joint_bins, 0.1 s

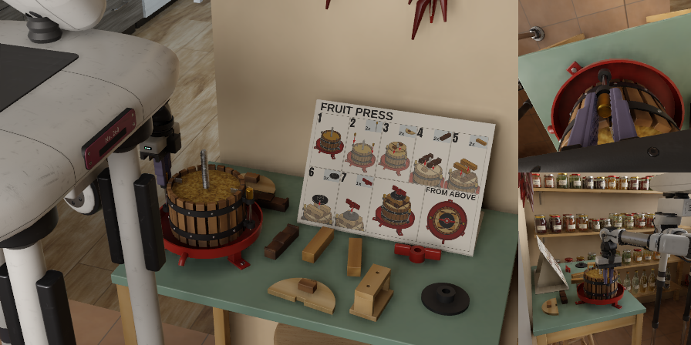R joints -75 93 87 135 86 90 31, 579 46 156, 0 0 -100, 100 -1 0, 15. Torso joints 635. Base. Camera -825 -750 1113, 80 32 -51, 36 -93 -3

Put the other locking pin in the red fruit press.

128 128 128 128 128 128 128 59 128 128 128 128
